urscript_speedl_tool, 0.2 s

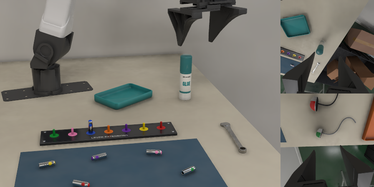R -649 226 413, 3 100 1, 94 -3 35, 75. L 116 217 907, 3 100 -5, 92 -1 40, 72. Camera 1146, 0 35 94, 100 0 0

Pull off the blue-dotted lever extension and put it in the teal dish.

speedl(in_tool([0.000, 0.000, 0.000, 0.00, 0.00, 0.00]), a=5) # right
rq_move(0) # right
speedl(in_tool([-0.084, -0.228, -0.014, 0.05, 0.00, 0.01]), a=5) # left
rq_move(41) # left
